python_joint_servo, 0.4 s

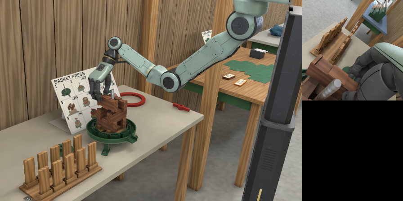R joints 11 36 76 39 -106 -71, 680 14 244, -3 1 -100, 28 96 0, 20, tips 20 35 149, 30 74 149, 8 73 150, -13 51 67. Torso joints 748. Base. Camera -31 1373 930, 29 -86 -41, -93 -35 8
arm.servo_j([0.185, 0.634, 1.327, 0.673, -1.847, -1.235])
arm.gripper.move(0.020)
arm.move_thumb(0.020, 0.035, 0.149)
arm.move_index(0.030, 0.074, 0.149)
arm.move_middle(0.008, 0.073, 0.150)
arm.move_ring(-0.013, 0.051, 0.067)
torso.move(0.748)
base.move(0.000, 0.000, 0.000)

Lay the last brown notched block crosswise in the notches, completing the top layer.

arm.servo_j([0.184, 0.616, 1.320, 0.672, -1.821, -1.275])
arm.gripper.move(0.005)
arm.move_thumb(0.021, 0.063, 0.140)
arm.move_index(0.029, 0.061, 0.145)
arm.move_middle(0.007, 0.060, 0.144)
arm.move_ring(-0.013, 0.051, 0.068)
base.move(0.000, 0.000, -0.001)
